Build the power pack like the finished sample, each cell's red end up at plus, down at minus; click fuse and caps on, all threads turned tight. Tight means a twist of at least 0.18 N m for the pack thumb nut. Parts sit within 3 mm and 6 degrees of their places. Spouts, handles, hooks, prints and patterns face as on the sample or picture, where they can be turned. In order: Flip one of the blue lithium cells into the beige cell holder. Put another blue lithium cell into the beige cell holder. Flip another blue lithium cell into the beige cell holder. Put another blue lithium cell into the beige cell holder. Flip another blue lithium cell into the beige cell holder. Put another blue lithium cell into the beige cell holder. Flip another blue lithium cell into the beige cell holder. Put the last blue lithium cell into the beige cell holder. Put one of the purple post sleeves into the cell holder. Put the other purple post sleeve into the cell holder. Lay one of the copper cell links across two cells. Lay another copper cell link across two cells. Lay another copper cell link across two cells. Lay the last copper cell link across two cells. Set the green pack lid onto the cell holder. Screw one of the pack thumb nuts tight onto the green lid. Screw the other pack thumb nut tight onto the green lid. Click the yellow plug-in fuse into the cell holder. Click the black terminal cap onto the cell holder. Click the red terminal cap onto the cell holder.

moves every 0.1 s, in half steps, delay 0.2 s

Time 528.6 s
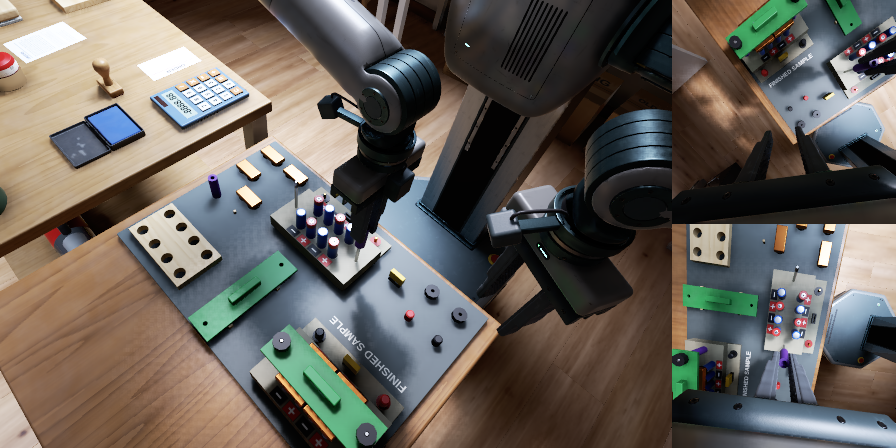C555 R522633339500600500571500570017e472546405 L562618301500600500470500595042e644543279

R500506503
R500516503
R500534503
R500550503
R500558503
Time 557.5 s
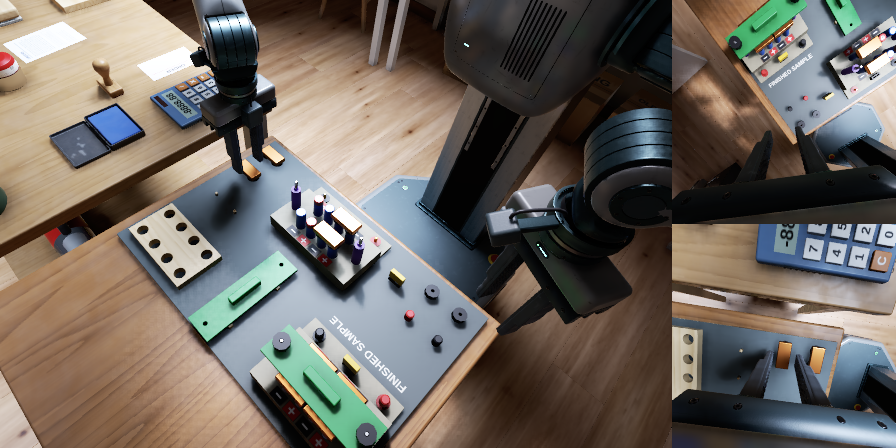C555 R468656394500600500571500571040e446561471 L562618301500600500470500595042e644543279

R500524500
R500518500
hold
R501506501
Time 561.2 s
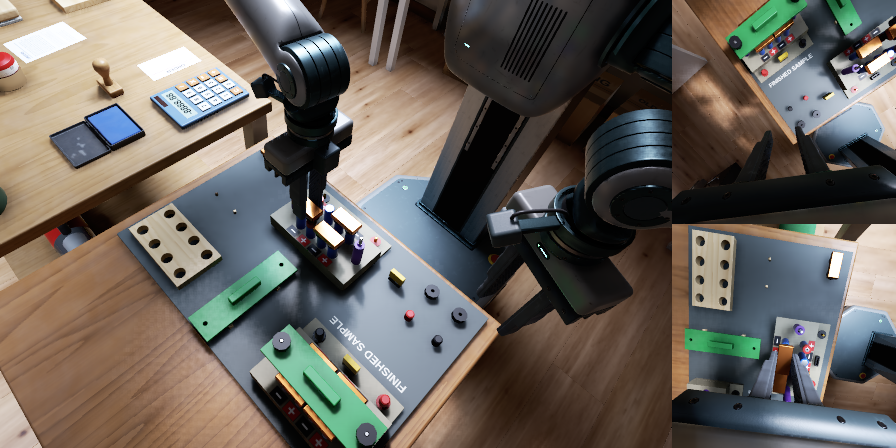C555 R500639354500600500571500570025e458549425 L562618301500600500470500595042e644543279

hold
hold
R499498504
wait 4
R500502503
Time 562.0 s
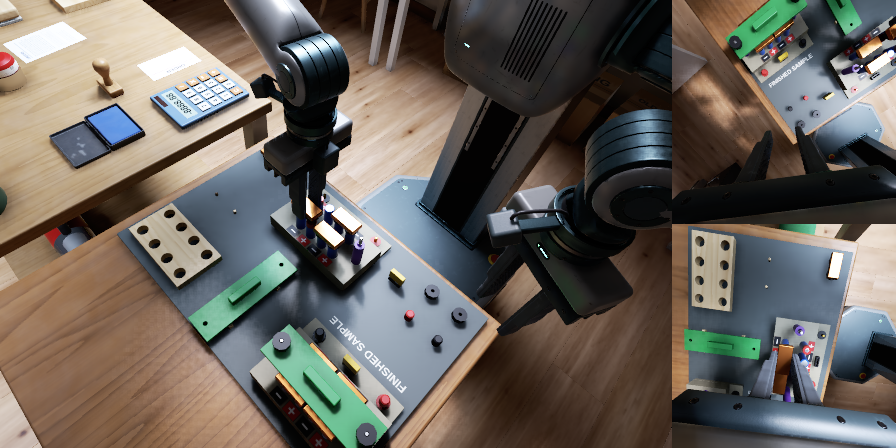C555 R499639354500600500571500570025e458549425 L562618301500600500470500595042e644543279

R500510503500498500500
R500522503
R500530503
R500530503
R500524503
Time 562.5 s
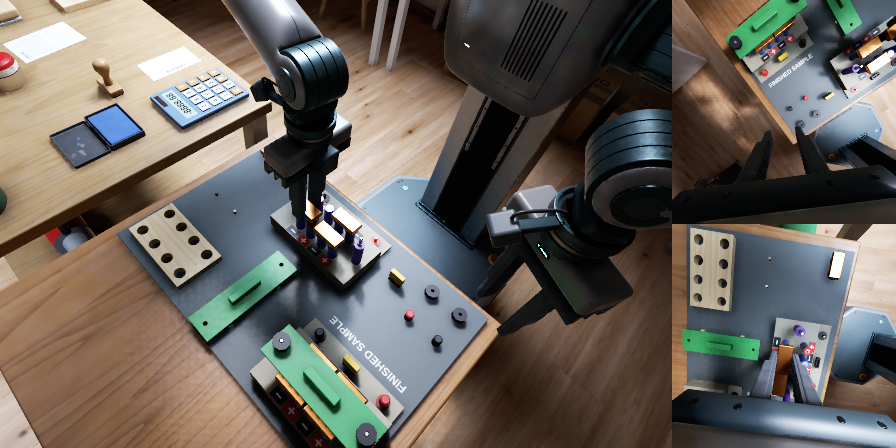C555 R499641354500600500571500571025e458551425 L562618301500600500470500595042e644543279

R500514503
R500506503500500500510
R500502503500500500508
hold
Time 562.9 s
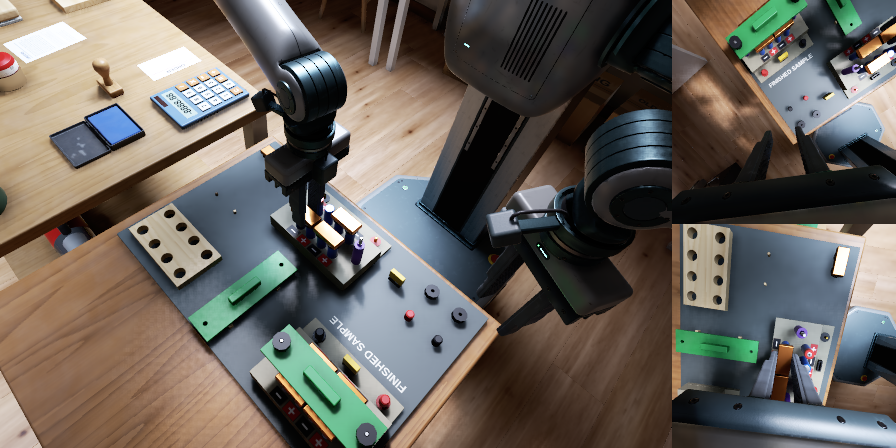C555 R499644354500600500570500571035e458553424 L562618301500600500470500595042e644543279

hold
R500496503
R499478504
R498458509
R492448523e495466526
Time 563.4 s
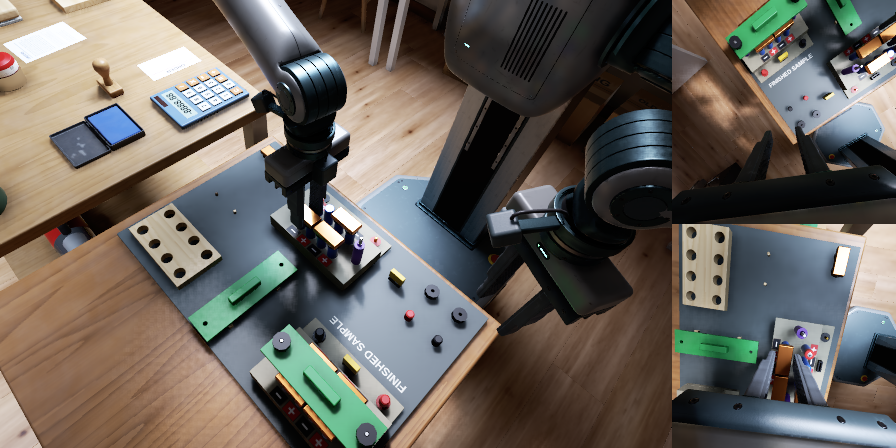C555 R499644354500600500570500571033e458553424 L562618301500600500470500595042e644543279

R485450543500500500507
R475470575
R460492602
R453514622
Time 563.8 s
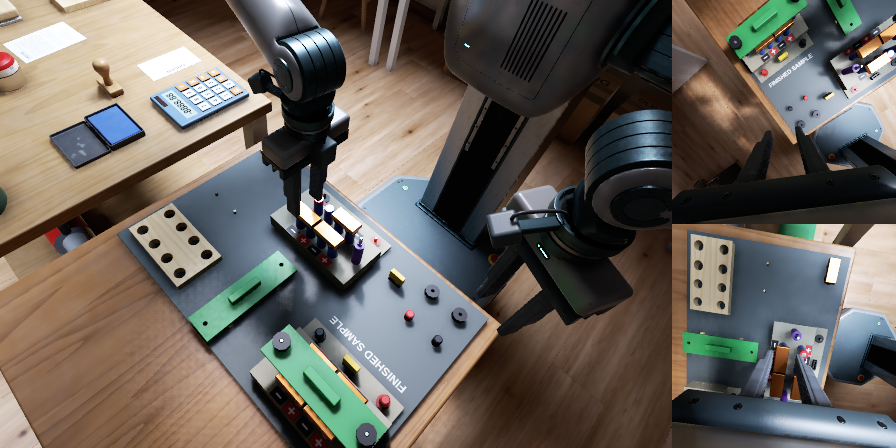C555 R497637359500600500571500571040e456548430 L562618301500600500470500595042e644543279

R448528634e460518629
R449538638e465522636
R449542638e472528637
R451548637e478534640
